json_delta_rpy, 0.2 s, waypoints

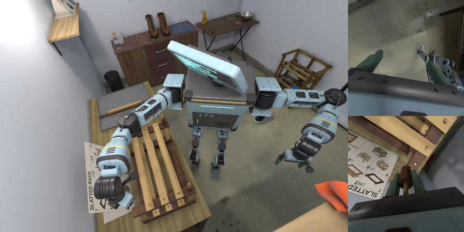R 622 -363 321, 0 -1 -100, 30 95 -1, 29. L 261 435 135, 0 -1 -100, 0 -100 1, 110. Base. Camera 728 -59 1084, -61 -18 -77, -18 98 -9

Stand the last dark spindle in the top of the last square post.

{"right": {"position": {"x": -0.8, "y": -1.4, "z": 0.6}, "rotation": {"roll": 0.1, "pitch": -0.1, "yaw": 0.0}, "grip": 0.00}, "left": {"position": {"x": -0.7, "y": -0.8, "z": 0.6}, "rotation": {"roll": 0.1, "pitch": 0.0, "yaw": 0.0}}, "base": {"forward": 2.8, "left": 4.0, "turn_left": 1.9}}
